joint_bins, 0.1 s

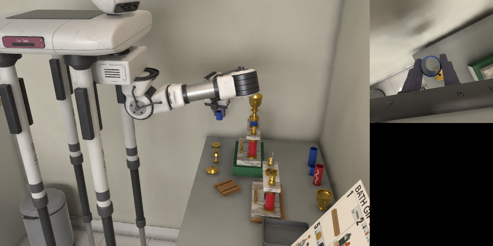R joints 0 103 -103 123 -108 55 55, 470 445 153, 11 43 -90, 97 -24 0, 31. Torso joints 666. Base. Camera 625 -1096 856, -19 88 -44, 98 20 -3

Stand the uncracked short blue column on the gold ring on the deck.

135 135 139 131 141 131 123 62 128 128 128 128
